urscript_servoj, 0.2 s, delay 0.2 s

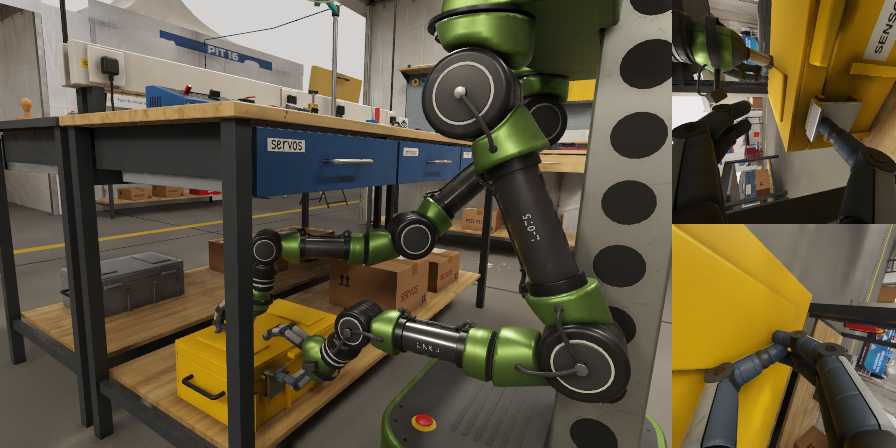R joints -39 39 52 -1 -84 7, 649 224 168, 62 39 -68, 57 37 73, 0, tips 0 -5 137, 12 -4 142, -12 -4 142. L joints 2 -33 121 0 -52 0, 448 237 162, 97 4 -24, -24 -1 -97, 73, tips 0 46 145, 12 -44 147, -12 -44 147. Torso joints 112. Camera -103 817 585, 56 -81 -17, -82 -57 2
servoj([-0.6831, 0.6811, 0.9092, -0.0199, -1.4694, 0.1165]) # right
rq_move(255) # right
set_thumb([0.000, -0.005, 0.137]) # right
set_index([0.012, -0.004, 0.142]) # right
set_middle([-0.012, -0.004, 0.142]) # right
servoj([0.0392, -0.5728, 2.1083, -0.0060, -0.9077, 0.0078]) # left
rq_move(107) # left
set_thumb([0.000, 0.046, 0.145]) # left
set_index([0.012, -0.044, 0.147]) # left
set_middle([-0.012, -0.044, 0.147]) # left
set_torso([0.112])

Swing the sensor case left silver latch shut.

servoj([-0.6919, 0.6442, 0.9267, -0.0207, -1.4180, 0.1417]) # right
rq_move(227) # right
set_thumb([0.000, -0.029, 0.144]) # right
set_index([0.012, 0.003, 0.146]) # right
set_middle([-0.012, 0.003, 0.146]) # right
servoj([0.0393, -0.5998, 2.0905, -0.0059, -0.8126, 0.0132]) # left
rq_move(108) # left
set_thumb([0.000, 0.046, 0.147]) # left
set_index([0.012, -0.045, 0.147]) # left
set_middle([-0.012, -0.045, 0.147]) # left
set_torso([0.111])
